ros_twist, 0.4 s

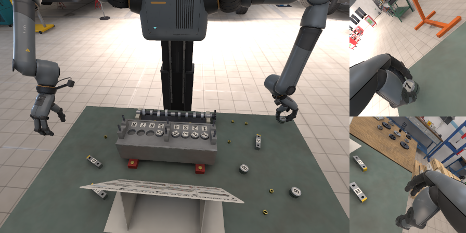R 473 -457 185, 1 0 -100, 99 -17 0, 61, tips 16 8 124, 27 85 125, 6 85 125, -13 40 66. L 217 577 57, 0 0 -100, -6 -100 0, 28, tips 17 -25 123, 26 -69 125, 6 -69 125, -14 -42 56. Base. Camera 917 85 704, -72 -8 -69, -9 100 -2

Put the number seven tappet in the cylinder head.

right_twist: {linear: {x: 0.000, y: 0.000, z: 0.000}, angular: {x: 0.00, y: 0.00, z: 0.00}}
right_gripper: {position: 0.061}
right_thumb: {thumb_x: 0.000, thumb_y: 0.000, thumb_z: 0.000}
right_index: {index_x: 0.000, index_y: 0.000, index_z: 0.000}
right_middle: {middle_x: 0.000, middle_y: 0.000, middle_z: 0.000}
right_ring: {ring_x: 0.000, ring_y: 0.000, ring_z: 0.000}
left_twist: {linear: {x: 0.070, y: -0.232, z: 0.111}, angular: {x: -0.01, y: 0.00, z: -0.50}}
left_gripper: {position: 0.013}
left_thumb: {thumb_x: 0.000, thumb_y: 0.008, thumb_z: 0.001}
left_index: {index_x: 0.000, index_y: -0.003, index_z: 0.001}
left_middle: {middle_x: 0.000, middle_y: 0.000, middle_z: 0.000}
left_ring: {ring_x: 0.000, ring_y: 0.000, ring_z: 0.000}
cmd_vel: {linear: {x: 0.000, y: 0.000}, angular: {z: 0.000}}
